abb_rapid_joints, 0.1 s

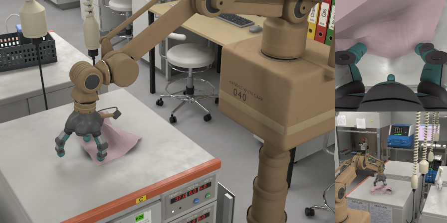R joints 0 78 116 -1 82 -54, 815 3 1188, 13 -1 -99, 57 82 7, 106, tips 0 -64 120, 54 31 120, -55 32 120. Torso joints 479. Camera 1254 1091 1957, -48 -72 -49, -83 56 0
MoveAbsJ [-0.4,77.6,116.3,-0.5,82.3,-54.3], vmax, fine, tool0;
g_MoveTo 106.0;
Set_thumb [0.0,-64.1,119.7];
Set_index [54.4,31.4,119.8];
Set_middle [-54.9,31.7,119.6];
Set_torso [478.6];

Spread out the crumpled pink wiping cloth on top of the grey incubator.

MoveAbsJ [-0.5,78.1,116.4,-0.9,81.9,-54.2], vmax, fine, tool0;
g_MoveTo 121.5;
Set_thumb [0.0,-72.8,118.7];
Set_index [63.5,36.5,118.9];
Set_middle [-59.1,34.3,119.5];
